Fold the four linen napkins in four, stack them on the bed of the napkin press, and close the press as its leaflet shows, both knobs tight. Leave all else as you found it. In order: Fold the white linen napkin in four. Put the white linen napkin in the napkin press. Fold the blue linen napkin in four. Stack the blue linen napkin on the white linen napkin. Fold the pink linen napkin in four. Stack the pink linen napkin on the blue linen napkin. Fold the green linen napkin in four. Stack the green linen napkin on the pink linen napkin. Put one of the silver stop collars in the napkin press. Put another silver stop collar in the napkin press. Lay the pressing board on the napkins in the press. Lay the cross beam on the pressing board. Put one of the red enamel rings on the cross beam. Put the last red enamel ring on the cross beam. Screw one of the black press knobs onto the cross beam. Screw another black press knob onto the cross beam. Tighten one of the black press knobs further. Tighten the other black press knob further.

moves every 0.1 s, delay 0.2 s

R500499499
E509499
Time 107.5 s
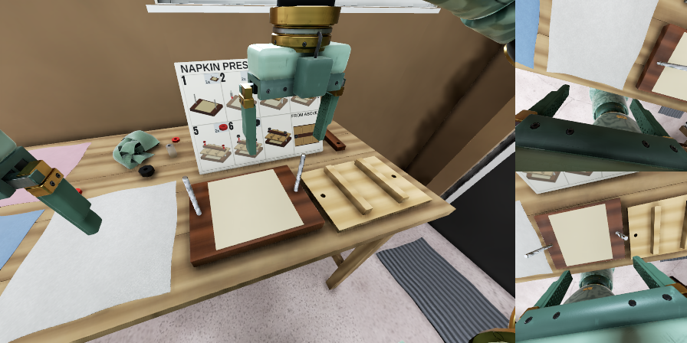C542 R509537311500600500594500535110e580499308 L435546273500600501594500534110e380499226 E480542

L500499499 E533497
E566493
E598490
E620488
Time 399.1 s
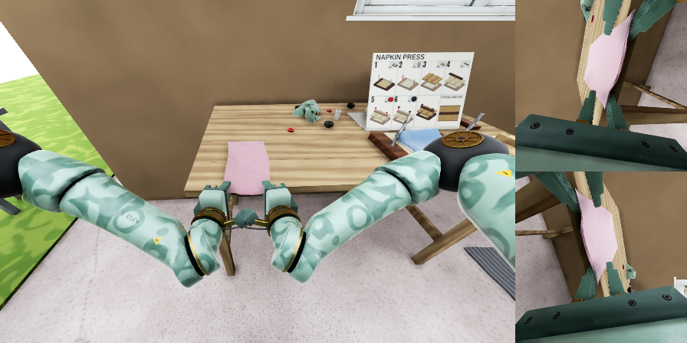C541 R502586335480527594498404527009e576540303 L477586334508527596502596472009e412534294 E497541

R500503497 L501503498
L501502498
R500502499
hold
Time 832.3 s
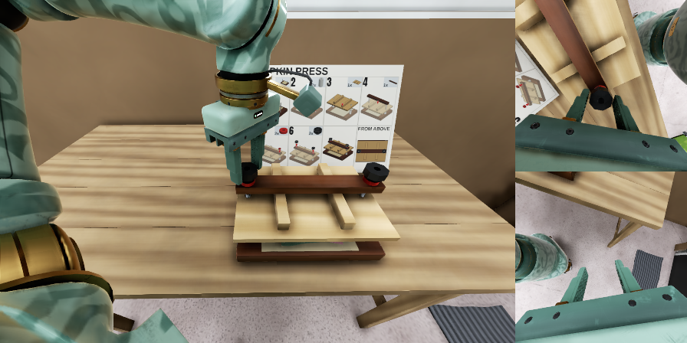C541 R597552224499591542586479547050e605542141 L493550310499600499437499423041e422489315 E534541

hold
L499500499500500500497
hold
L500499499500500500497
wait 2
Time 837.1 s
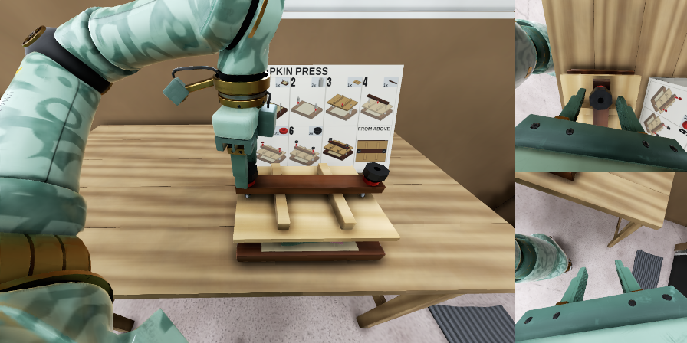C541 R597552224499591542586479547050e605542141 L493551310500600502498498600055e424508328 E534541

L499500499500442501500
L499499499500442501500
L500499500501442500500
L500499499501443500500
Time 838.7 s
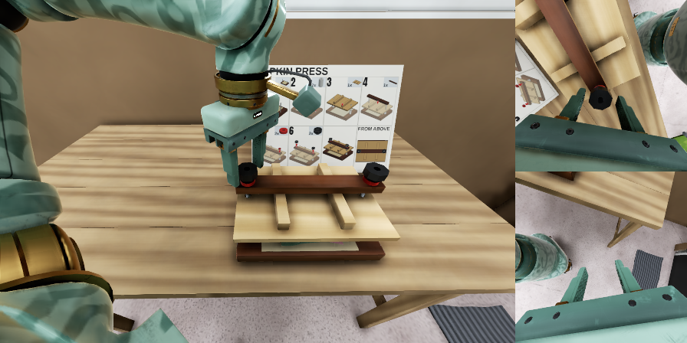C541 R597552224499591542586479547050e605542141 L493551310499600499437499423052e422489315 E534541

L500499500
L500500500500500500497
hold
L500499499500500500497
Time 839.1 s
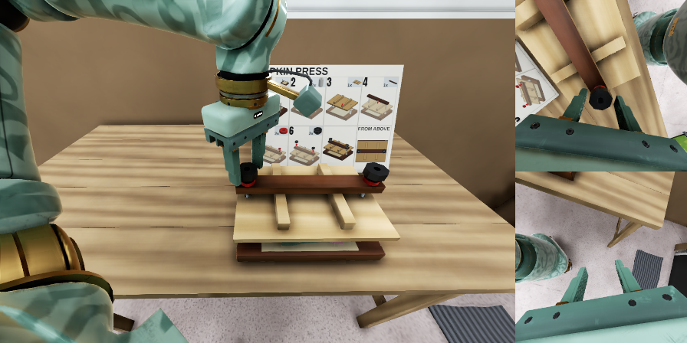C541 R597552224499591542586479547050e605542141 L493551310499600499437499423046e422489315 E534541

L499499499
L499499500500500500497
hold
L500500500500500500497
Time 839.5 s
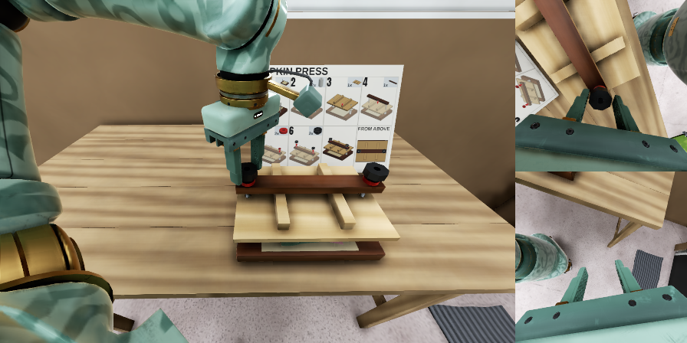C541 R597552224499591542586479547050e605542141 L493551310499600499437499423040e422489315 E534541

hold
L500500499500500500497
hold
L499499499500500500497
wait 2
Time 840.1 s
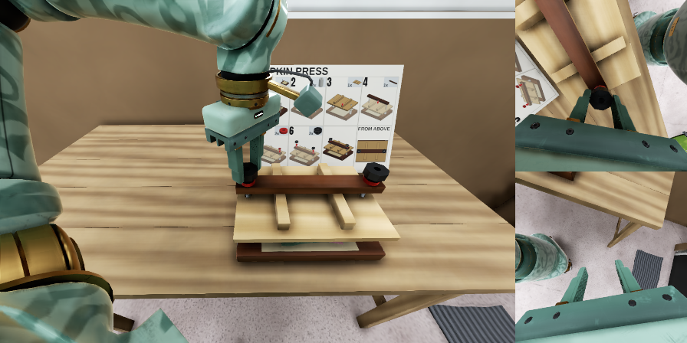C541 R597552224499591542586479547050e605542141 L493551310499600499437499423037e422489315 E534541

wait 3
L500499499500509500500
L500499499500525500500
L500500499500536500500
L499500500500539500500
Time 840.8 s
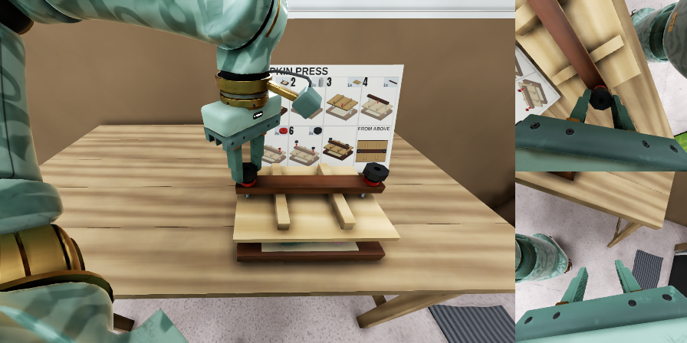C541 R597552224499591542586479547050e605542141 L494551310499600500428499430037e422490315 E534541

L499499500499539500500
L499499500499539500500
L500499500500538499500
L500499500500538499500
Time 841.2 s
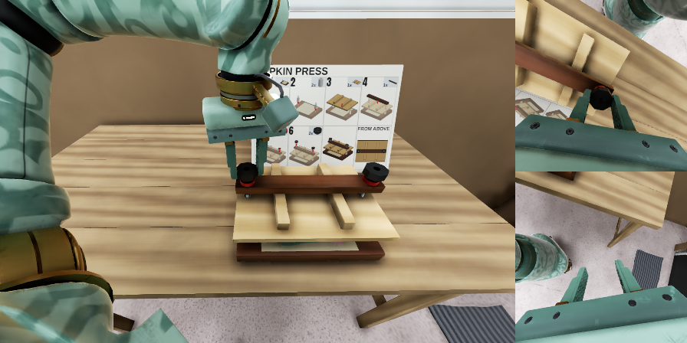C541 R597552224499591542586479547050e605542141 L493551310498600500401498490037e422497321 E534541

L499500500500538500500
L499500500500539500500
L499500500499538500500
L499499500499538500500
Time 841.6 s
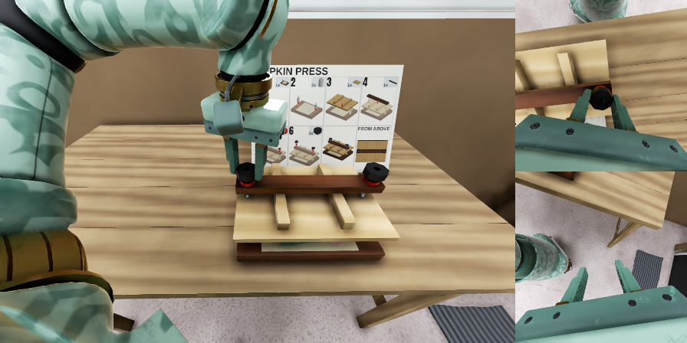C541 R597552224499591542586479547050e605542141 L493551310499600501412498548037e423503325 E534541

L499499500500539499500
L499499500500539499500
L499499499500538500500
L500499499500539500500
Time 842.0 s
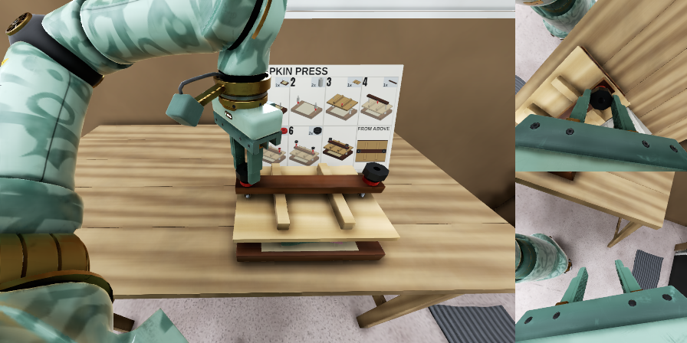C541 R597552224499591542586479547050e605542141 L493551310500600501447498585037e424508328 E534541

L500499499499539500497
L499499499499539500500
L499499499500539500500
L499499499499539500500
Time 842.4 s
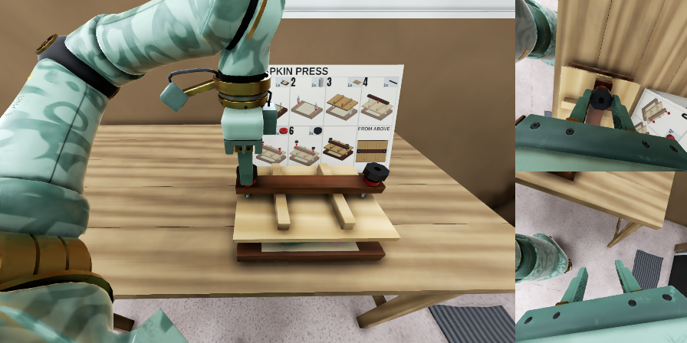C541 R597552224499591542586479547050e605542141 L493551310500600501504499600037e426513330 E534541

L499499499499538500500
L499499499500529500500
L499499499500514500500
hold
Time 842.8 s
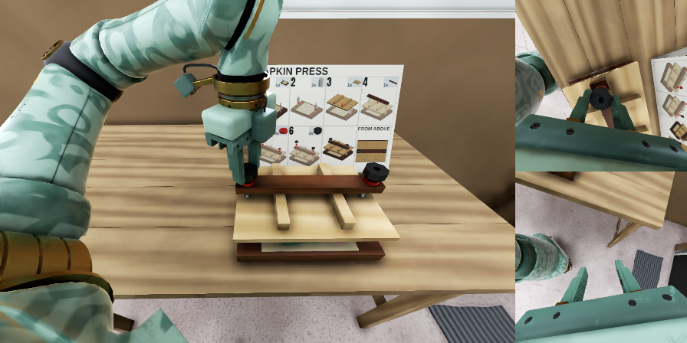C541 R597552224499591542586479547050e605542141 L493551310501600501561499579037e426515331 E534541

hold
L499499499500500500519
hold
hold
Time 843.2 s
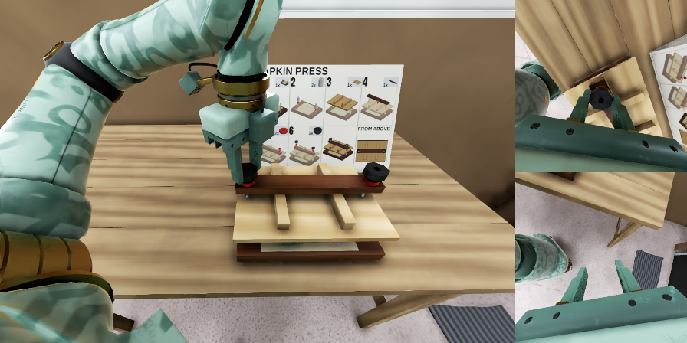C541 R597553224499591542586479547050e605542141 L493551310501600501564499576041e426515331 E534541

L500500500
hold
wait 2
L500499499500486500500
L500499500500463500500
